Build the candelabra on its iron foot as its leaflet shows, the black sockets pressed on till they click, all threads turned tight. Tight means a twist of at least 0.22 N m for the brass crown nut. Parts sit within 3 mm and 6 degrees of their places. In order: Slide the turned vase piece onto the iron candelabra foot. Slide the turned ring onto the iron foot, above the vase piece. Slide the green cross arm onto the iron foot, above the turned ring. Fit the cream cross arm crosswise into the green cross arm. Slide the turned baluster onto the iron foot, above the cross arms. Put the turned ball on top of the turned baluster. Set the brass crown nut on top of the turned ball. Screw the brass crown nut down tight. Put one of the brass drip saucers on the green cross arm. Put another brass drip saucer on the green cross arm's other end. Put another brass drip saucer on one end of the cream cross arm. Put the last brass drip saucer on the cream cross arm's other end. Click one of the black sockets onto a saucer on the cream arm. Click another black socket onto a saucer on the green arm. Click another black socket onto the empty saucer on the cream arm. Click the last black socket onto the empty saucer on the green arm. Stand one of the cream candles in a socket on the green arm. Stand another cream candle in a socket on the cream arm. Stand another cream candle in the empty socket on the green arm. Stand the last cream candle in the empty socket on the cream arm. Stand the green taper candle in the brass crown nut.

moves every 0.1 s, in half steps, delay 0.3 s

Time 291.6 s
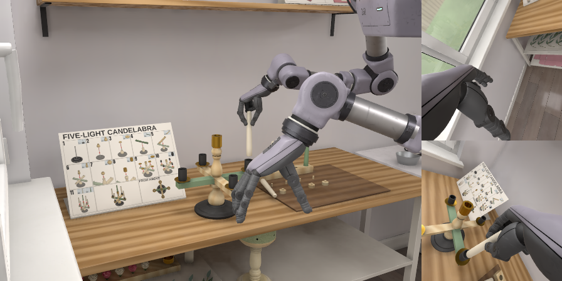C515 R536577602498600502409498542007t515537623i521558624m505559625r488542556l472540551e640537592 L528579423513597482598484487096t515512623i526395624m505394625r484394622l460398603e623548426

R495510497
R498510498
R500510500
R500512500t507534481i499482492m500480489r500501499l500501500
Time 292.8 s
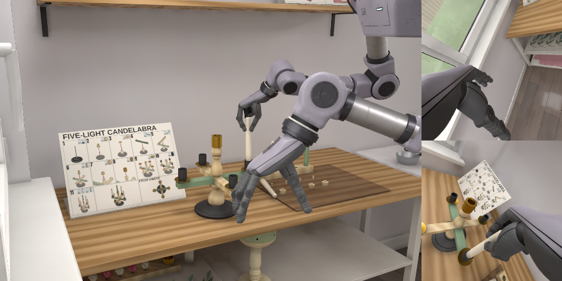C515 R535582601498600502409497542007t516537623i521559625m505559625r488543555l472541551e639540587 L528579423513597482598484487096t515512623i526395624m505394625r484394622l460398603e623548426

R500516500
R500518500
R500514500t502519493i499491497m500489495
Rt501506498i500497499m500496498
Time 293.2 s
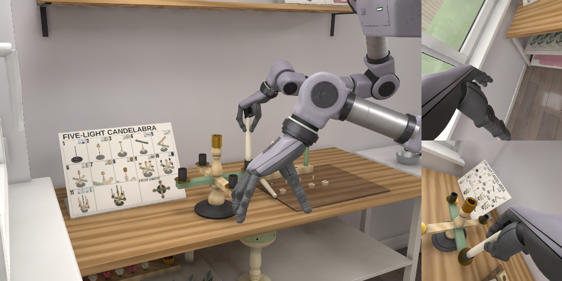C515 R535583601498600502409498542008t516536623i521559625m505559625r488543555l472541551e639541585 L528579423513597482598484487096t515512623i526395624m505394625r484394622l460398603e623548426

Rt500499500i500501500m500501500
hold
Ri500501500m500501500
Rt500500499i500501500
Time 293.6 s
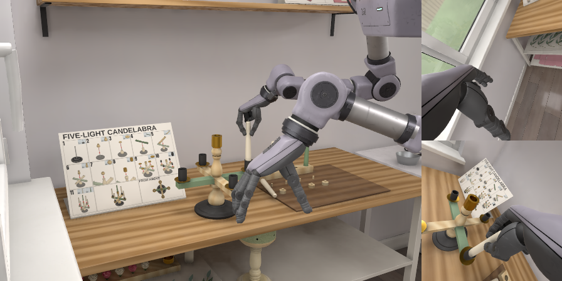C515 R535586601498600502409498542009t516535624i522559625m505560625r488543555l472541551e639541584 L528579423513597482598484487096t515512623i526395624m505394625r484394622l460398603e623548426

Rt500498500i500503500m500503500
Rt500493500i501507500m500507500r500499503l500499502
Rt500493501r500497506l501498505
Rt499495501i500504500m500503500r500498508l501498506
